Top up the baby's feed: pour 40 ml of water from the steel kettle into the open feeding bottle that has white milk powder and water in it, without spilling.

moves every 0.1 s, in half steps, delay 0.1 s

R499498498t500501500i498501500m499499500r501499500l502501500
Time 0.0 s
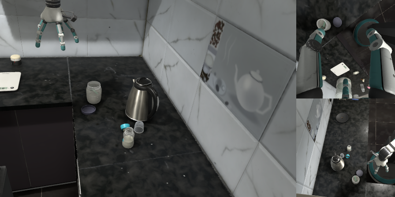C533 R409614522500600500405500470158t500410647i585472647m553573647r447573647l415472647e360511442

Rt500502500i500500499m497496501r500501499l504502501
Rt500522507i500500499m492488504r500500499l514504504
Rt500522506i498501499m492488504r500499499l514504504
Rt500522505i497501500m492488503r501498500l514504503
Rt500523502i496501500m491488502r502497500l514505502
Rt500523501i495502501m491488502r502497501l514505502
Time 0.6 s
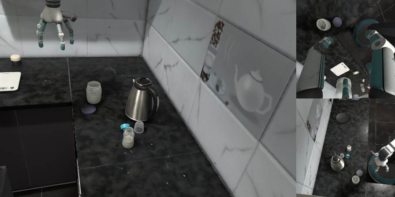C533 R409614522500600500405500470133t500436653i582473646m543558651r448571646l432478651e360511442

Rt500523499i495502501m492490501r503497500l514505501
Rt500522497i495502500m494493500r503497500l513504500
Rt500522495i496501500m496495499r502497500l512504500
Rt500517495i496501500m497496499r501497500l510503500
Rt500511495m497496499l509503500
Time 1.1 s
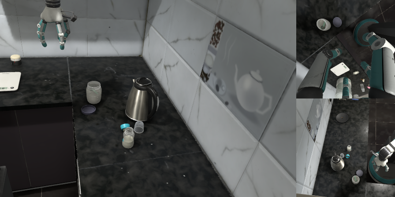C533 R409614522500600500405500470093t500474650i574476647m533545652r452566646l452484652e360511442

Rm497496499l509503500
Rm498496499l509503500
Rm498497498l509503500
Rm498497498l509503499
Rm498497498l510503499
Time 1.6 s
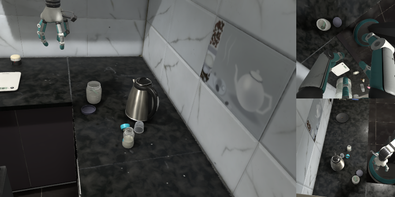C533 R409614522500600500405500470082t500481646i573476647m529539649r453564646l465489652e360511442

Rm497497498l510503498
Rm498497498l509503498
Rl510503498
Rl509503498
R501498497500502500500l509503497
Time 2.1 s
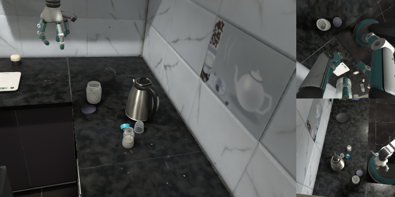C533 R409614522500600500405500470078t500481646i573476647m526535647r453564646l479493650e360511442

R505496496503508501500l508503497
R511496494506516504500
R516496492507526508500l503501499
R521494492507532508500
R523494493507534508500
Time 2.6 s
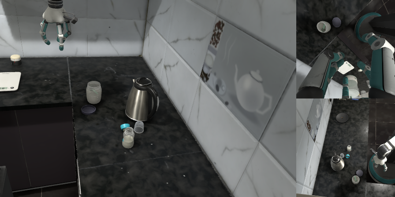C533 R412613521496600504401497485078t500481646i573476647m525535647r453564646l488496647e361511441

R521494492508536510500
R521494492508536510500
R522494492506534511500
R522494492506534511500
R524496491508536510500
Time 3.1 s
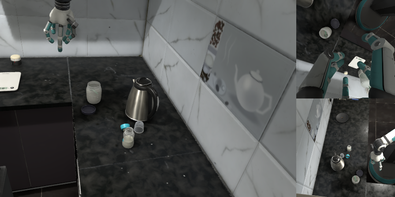C533 R418611519490599513402487518078t500481646i573476647m526535647r453564646l488496647e363511440

R524494489508536510500
R522492490506534511500
R524494491506534511500
R526494490506534511500
R524494489507534512500
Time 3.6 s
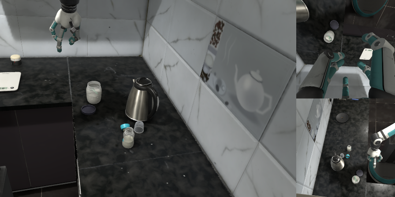C533 R425610517486596524416476548078t500481646i573476647m526535647r453564646l488496647e365511438

R524494489507534512500
R526492488507534512500
R526492488507534512500
R526492488507534512500
R526492488507534512500
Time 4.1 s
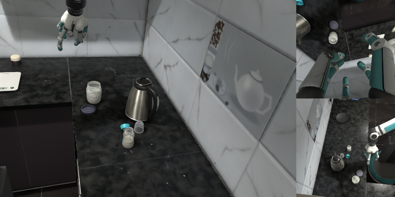C533 R432608515485592535440463571078t500481646i573476647m526535647r453564646l488496647e366511437

R527492488507534512500
R527494488507534512500
R528492489507534512500
R528492489507534514500
R529492487509532514500
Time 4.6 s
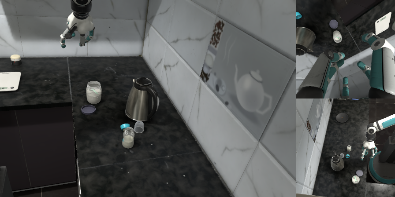C533 R440606512487588546471452583078t500481646i573476647m526535647r453564646l488496647e368511435

R529492487509532514500
R529490487507534514500
R529490487507532514500
R529492487508532516500
R529492487510532515500
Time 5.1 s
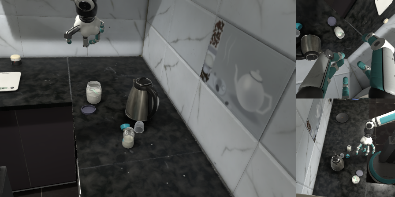C533 R449604509491582557505443582078t500481646i573476647m526535647r453564646l488496647e370511434

R531490486510532515500
R531490486510532515500
R532492488510532515500
R531492486511532517500
R533490486511530517500
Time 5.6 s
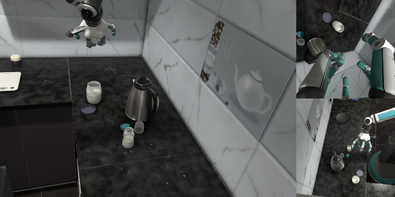C533 R458602505498575566539440570078t500481646i573476647m526535647r453564646l488496647e373512432

R534490487511530517500
R534490487511530517500
R534490487511530517500
R534492487513530519500
R534492487513530519500
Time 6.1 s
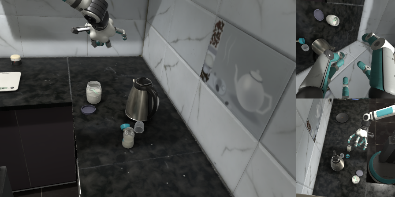C533 R469599502505567574567443548078t500481646i573476647m526535647r453564646l488496647e376513431

R534490487513528519500
R534490487513528517500
R526492490511522513500
R517494494508514510500
R507496497504508505500
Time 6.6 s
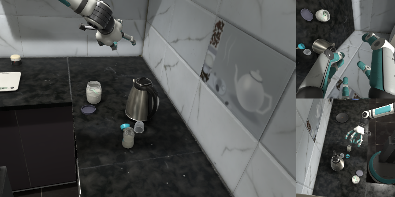C533 R478597499514560579584451523078t500481646i573476647m526535647r453564646l488496647e380514430

hold
hold
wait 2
R496498501
R494498502
hold
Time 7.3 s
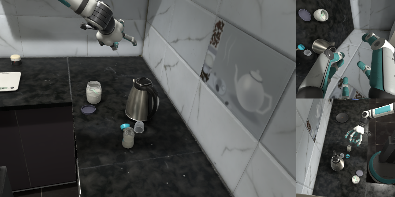C533 R478596499515559579585452520078t500481646i573476647m526535647r453564646l488496647e380514430

hold
R500498500
R507498497504506505500
R516496496508512510500
R525494493512518515500
R533494490515524518500
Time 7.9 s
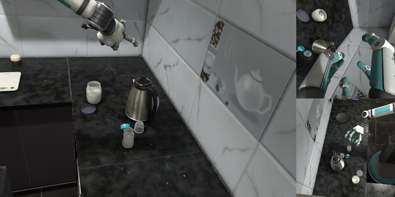C533 R480596498516558580588454515078t500481646i573476647m526535647r453564646l488496647e381514430

R536492489516526520500
R537490490516526520500
R536492493518526521500
R536494493518524521500
R535492491518524521500
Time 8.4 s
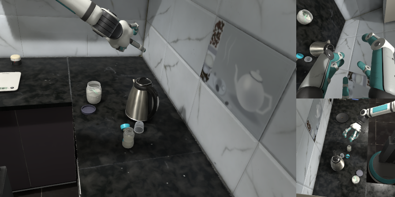C533 R491594496525549583595472487078t500481646i573476647m526535647r453564646l488496647e386516429

R536492493518524521500
R535494496520522520500
R535496496520522520500
R535494497520522520500
R532494499521520522500
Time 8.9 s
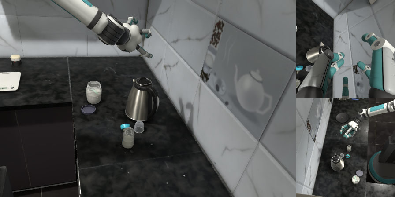C533 R502592494535539585593496464078t500481646i573476647m526535647r453564646l488496647e391519429

R530496501521520522500
R531498503521520522500
R530500506521518522500
R528500507524516523500
R527502509524516523500
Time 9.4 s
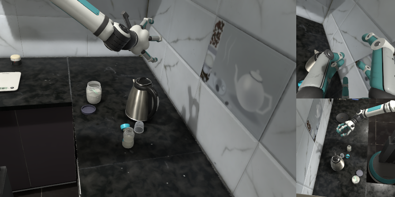C533 R512592494543531585582525449078t500481646i573476647m526535647r453564646l488496647e397523430

R524504512524516523500
R522504518524516523500
R518506519522514524500
R513506517518510519500
R507504512513506512500
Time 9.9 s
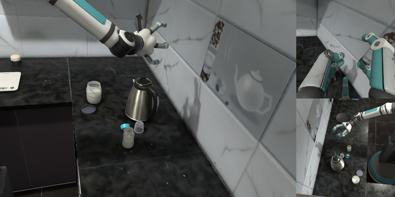C533 R520593498549523584565555447078t500481646i573476647m526535647r453564646l488496647e402527432

R503502507507504506500
hold
R496498501500500500500
hold
hold
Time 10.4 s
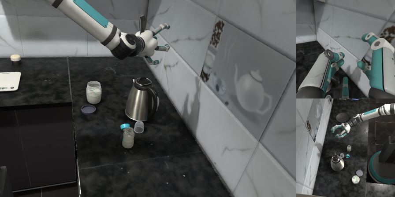C533 R521594500550520584560562449078t500481646i573476647m526535647r453564646l488496647e404528433

R498502501
R497508499e500512500
R497516499e500520500
R496524501e500528500
R496530501e500534500
R496538501e500540500
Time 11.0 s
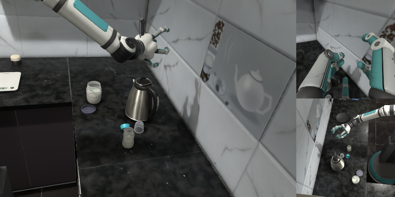C533 R521598500550520584560562449078t500481646i573476647m526535647r453564646l488496647e404532433

R498544501e503544501
R498550501e504546500
R497548499e504544500
R496540500e502540499
R496536501e500538500
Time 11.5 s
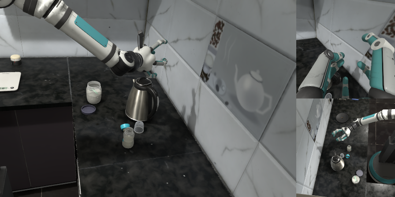C533 R521611500550521584560562449078t500481646i573476647m526535647r453564646l488496647e405544433

R496534501e500538500
R498536501e500540500
R498538501e500542500
R498538501e500542500
R497538499e500540500
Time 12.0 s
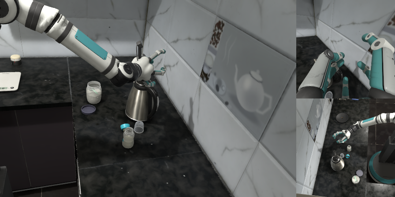C533 R521622500550521584560562449078t500481646i573476647m526535647r453564646l488496647e405555433

R496538500e500540500
R496540501e500542500
R498538501e500542500
R498540501e502542499
R498538501e500540500
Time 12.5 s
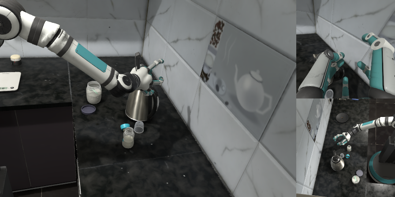C533 R521633500550521584560562449078t500481646i573476647m526535647r453564646l488496647e405566433

R498536501e500540500
R496538501e500540500
R496538500e500540500
R497538499e500540500
R498536501e500540500
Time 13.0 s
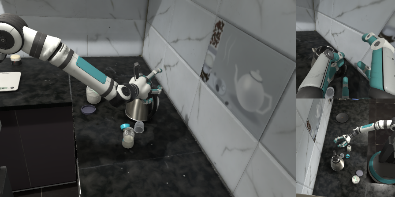C533 R521645500550521584560562449078t500481646i573476647m526535647r453564646l488496647e404577433

R498538501e500540500
R498538501e500540500
R498538501e500540500
R498538501e500540500
R496538501e500540500
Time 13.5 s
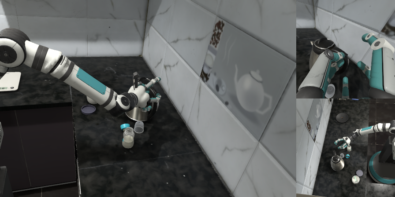C533 R521656500550521584560562449078t500481646i573476647m526535647r453564646l488496647e405589433

R496538501e500540500
R497538499e500540500
R497538499e500540500
R498536501e500540500
R498532501e498538501
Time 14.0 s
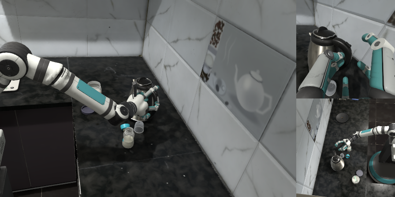C533 R521667500550521584560562449078t500481646i573476647m526535647r453564646l488496647e405600433

R498526501e496536500
R498518501e496528500
R498510501e498516501
hold
hold
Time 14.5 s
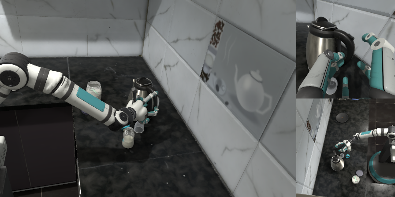C533 R521674500550521584560562449078t500481646i573476647m526535647r453564646l488496647e404608433

hold
hold
R505512509
R513524519
R517532522500498500500
R516530520
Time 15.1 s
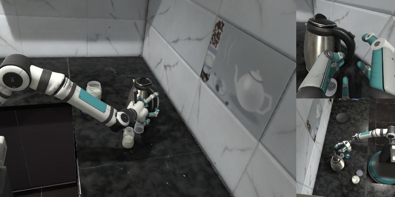C533 R523677502550521584560562449078t500481646i573476647m526535647r453564646l488496647e406610434

R517524523
R517516528
R515508529
R512504526
R507504519
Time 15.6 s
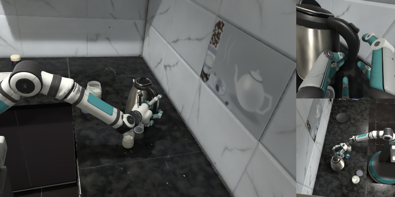C533 R528683509549520585560562450078t500481646i573476647m526535647r453564646l488496647e412616437

R504502511
R502500506
hold
hold
hold
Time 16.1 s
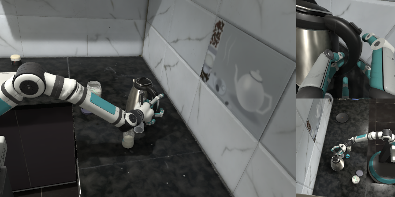C533 R530683512550521584560562450078t500481646i573476647m526535647r453564646l488496647e414618439

Rt500511498i487504502m497496502r509489502l510503495
Rt500513496
Rt500514495i487504502m497496502r509489502l509503496
Rt500516492i487504500m496495501r508489501
Rt500516492i487504500m496495501r508489500l506499497
Rt500514492i487504500m496495501r508489500
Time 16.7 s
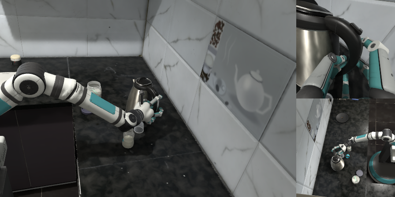C533 R530683512549520584560562450056t500493644i559481649m522530649r463551649l493502644e414618439

Ri486503499m497495501r508488499
Rm497495501r506488499
Ri487502499m497495501r505489499
Rm496495500r504490499
Rt500512491m496496500
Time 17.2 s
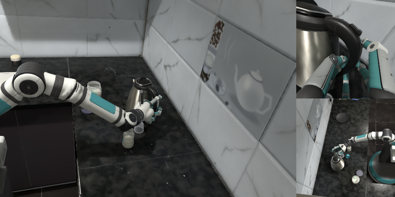C533 R530683512549521584560562450046t500495644i556482649m518524651r467547649l492503644e414618439

Ri488502499m496496500
R497502499500500500500
R497500499503500503500
R497498499507500506500
R497496499511500511500
R497492499514500514500
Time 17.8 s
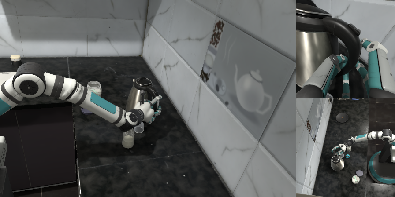C533 R530683512549521585559564451045t500495644i554481648m517523653r468548649l492502644e414618438

R497486499515500516500t500510493
R498482501515500516500i496500499m497498499r500487499l511496495
R498478501515500518500i499499500m497500500r498486500l514495493
R498474501515500518500i493501499m498501500r496485500
R498466501511500513500t500512492m499502500r493484500l514495492
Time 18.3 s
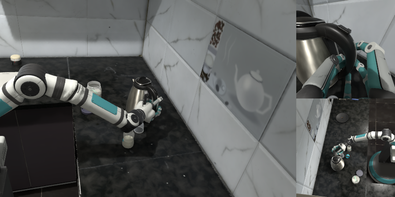C533 R530681512546519587548577458047t500495644i545484648m517522653r474555648l491502645e414619438

R499462498509500507500t500517489m499500500r489483500l512496493
R497464499
R497472499508500505500
R496480500
R497488499508500505500
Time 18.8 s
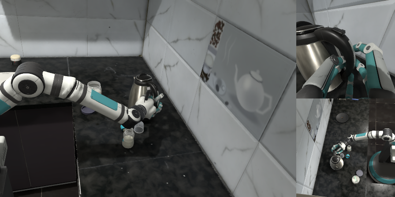C533 R530674512545518588544581462050t500496645i540485647m518525654r479560646l492503644e413617437

R497494499508500505500
R497494499
hold
hold
R497492499508500505500
